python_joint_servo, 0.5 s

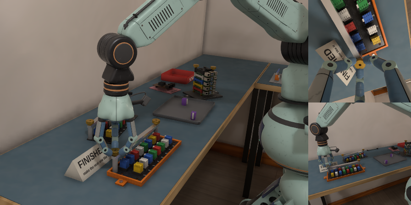R joints -52 49 74 -8 52 -68, 358 490 75, 0 1 -100, -57 82 1, 18, tips 0 -17 146, 16 8 146, -14 9 147. Torso joints 275. Base. Camera -42 1105 465, 41 -85 -34, -89 -45 5
arm.servo_j([-0.911, 0.851, 1.298, -0.135, 0.901, -1.185])
arm.gripper.move(0.018)
arm.move_thumb(0.000, -0.017, 0.146)
arm.move_index(0.016, 0.008, 0.146)
arm.move_middle(-0.014, 0.009, 0.147)
torso.move(0.275)
base.move(0.000, 0.000, 0.000)

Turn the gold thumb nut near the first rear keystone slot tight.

arm.servo_j([-0.911, 0.859, 1.284, -0.135, 0.913, -0.013])
arm.gripper.move(0.004)
arm.move_thumb(0.000, -0.007, 0.142)
arm.move_index(0.003, 0.003, 0.140)
arm.move_middle(-0.002, 0.000, 0.140)
